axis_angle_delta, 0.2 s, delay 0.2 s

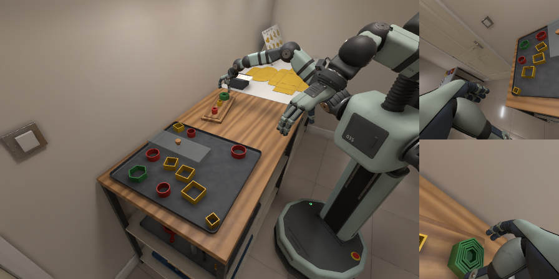R 369 -755 946, 0 0 -100, 33 -95 0, 68, tips 13 -1 104, 20 80 105, 5 80 105, -8 34 55. L 518 39 1225, 0 0 -100, -100 0 0, 81, tips 13 10 103, 18 -89 104, 3 -89 105, -11 -90 102. Base. Camera 893 395 1547, -27 -73 -63, -94 35 0

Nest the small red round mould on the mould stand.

right position: 0.0 0.0 0.0; gripper: 6.9; index: 0.0 0.0 0.0; middle: 0.0 0.0 0.0; ring: 0.0 0.0 -0.1
left position: 0.0 0.1 0.0
base: 4.9 2.2 0.1
